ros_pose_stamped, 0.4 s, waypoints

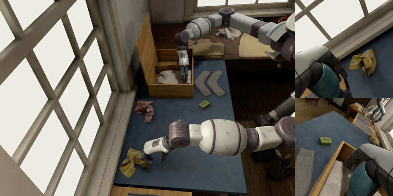R 653 -403 109, 0 3 -100, 39 92 3, 105, tips 21 -5 153, 30 121 154, 6 121 154. L 1055 246 175, 0 0 -100, -92 38 0, 31, tips 21 -32 153, 30 -84 154, 6 -83 155. Base. Camera 1153 883 1156, -12 -73 -67, -96 26 -11
right_pose: {position: {x: 0.6534, y: -0.4026, z: 0.1089}, orientation: {x: -0.200, y: -0.980, z: -0.015, w: 0.001}}
right_gripper: {position: 0.1052}
right_thumb: {thumb_x: 0.0215, thumb_y: -0.0048, thumb_z: 0.1531}
right_index: {index_x: 0.0302, index_y: 0.1210, index_z: 0.1545}
right_middle: {middle_x: 0.0057, middle_y: 0.1208, middle_z: 0.1544}
left_pose: {position: {x: 1.0547, y: 0.2461, z: 0.1749}, orientation: {x: 0.557, y: -0.831, z: 0.000, w: 0.001}}
left_gripper: {position: 0.0308}
left_thumb: {thumb_x: 0.0214, thumb_y: -0.0323, thumb_z: 0.1535}
left_index: {index_x: 0.0298, index_y: -0.0836, index_z: 0.1544}
left_middle: {middle_x: 0.0061, middle_y: -0.0833, middle_z: 0.1547}
base: {forward: 0.0000, left: 0.0000, turn_left: 0.000}

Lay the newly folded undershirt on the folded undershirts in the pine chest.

right_pose: {position: {x: 0.6472, y: -0.4003, z: 0.0769}, orientation: {x: -0.200, y: -0.980, z: -0.017, w: 0.003}}
right_thumb: {thumb_x: 0.0214, thumb_y: -0.0048, thumb_z: 0.1531}
right_middle: {middle_x: 0.0059, middle_y: 0.1213, middle_z: 0.1544}
left_pose: {position: {x: 1.0551, y: 0.2461, z: 0.1740}, orientation: {x: 0.557, y: -0.831, z: 0.000, w: 0.001}}
left_gripper: {position: 0.0309}
left_thumb: {thumb_x: 0.0215, thumb_y: -0.0321, thumb_z: 0.1532}
left_index: {index_x: 0.0300, index_y: -0.0840, index_z: 0.1545}
left_middle: {middle_x: 0.0062, middle_y: -0.0839, middle_z: 0.1547}
